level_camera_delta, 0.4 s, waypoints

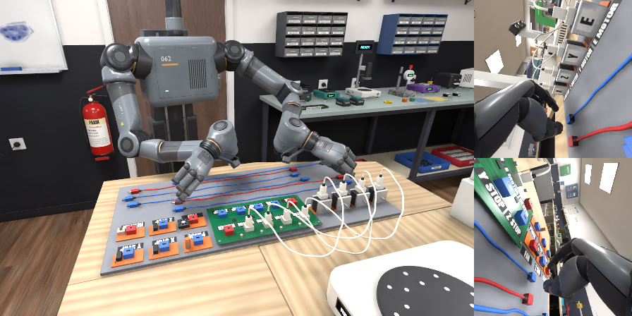R -156 383 620, -67 70 -23, 3 -28 -96, 11, tips 17 27 124, 25 66 125, 6 44 75, -13 40 66. L 347 390 762, 69 70 17, -48 28 83, 10, tips 17 -27 124, 25 -65 125, 6 -43 74, -13 -40 66. Base. Camera 444, 0 41 91, 100 1 0

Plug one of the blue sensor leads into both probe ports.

R503537501500498500499t500500500i500500499m500501499r500500500 L500530502500500500499t500500500i500500500m500500500r500500499 B500500500
